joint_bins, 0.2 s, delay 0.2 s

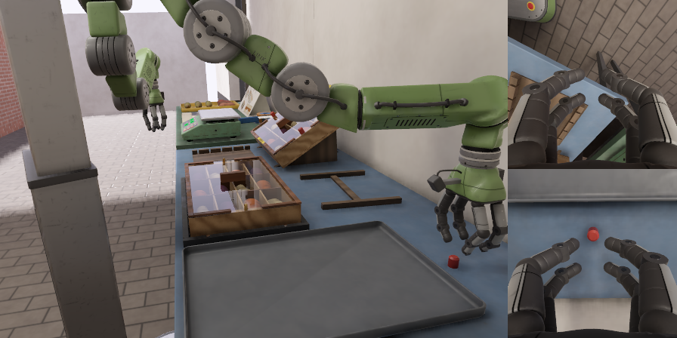R joints 42 34 8 50 144 111 33, 481 -557 54, 1 0 -100, 36 93 0, 30, tips 18 -23 146, 18 23 146, -18 23 147, -18 -23 146. L joints 60 -10 47 77 116 153 -28, 276 539 142, 0 0 -100, -12 99 0, 19, tips 19 17 146, 18 -17 146, -18 -17 146, -18 16 147. Torso joints 790. Base. Camera -164 -830 398, 52 80 -31, 83 -56 -4

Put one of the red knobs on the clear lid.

128 132 122 122 133 118 133 17 128 133 128 128 123 128 128 125 128 128 133 128 128 128 128 128 128 128 128 38 128 128 128 128 128 128 128 128 128 128 128 128 128 128 128 128
